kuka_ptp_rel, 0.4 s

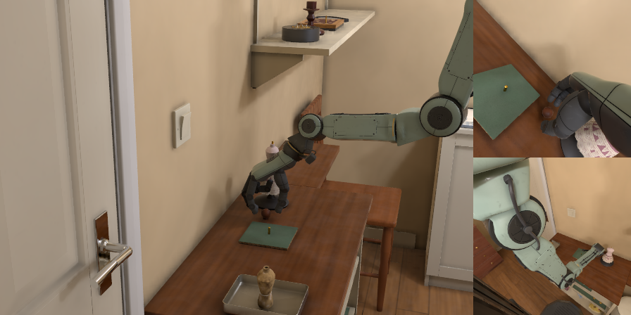R joints 11 7 76 19 -50 -33, 608 -29 36, 0 0 -100, 97 25 0, 46, tips 20 24 149, 31 89 150, 8 88 149, -14 49 80. Torso joints 830. Camera 219 1504 713, 28 -90 -32, -95 -30 1

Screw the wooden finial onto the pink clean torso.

PTP_REL {A1 0.05, A2 0.40, A3 -2.31, A4 0.61, A5 1.78, A6 -0.93}
GRIP(45.8)
